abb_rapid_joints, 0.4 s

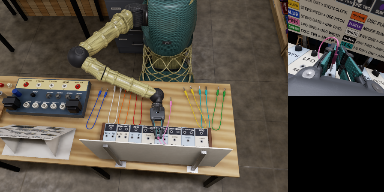R joints 108 32 59 117 2 75 115, 849 -22 970, 99 10 -8, 10 -100 0, 13. Torso joints 523. Base. Camera 1233 19 2160, -46 -10 -88, -8 99 -7
MoveAbsJ [107.6,31.7,59.4,117.3,2.1,74.5,114.9], vmax, fine, tool0;
g_MoveTo 13.0;
Set_torso [523.0];
Set_base [0.0,0.0,0.0];

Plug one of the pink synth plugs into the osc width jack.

MoveAbsJ [106.8,31.7,59.0,117.1,1.0,74.7,115.4], vmax, fine, tool0;
g_MoveTo 10.5;
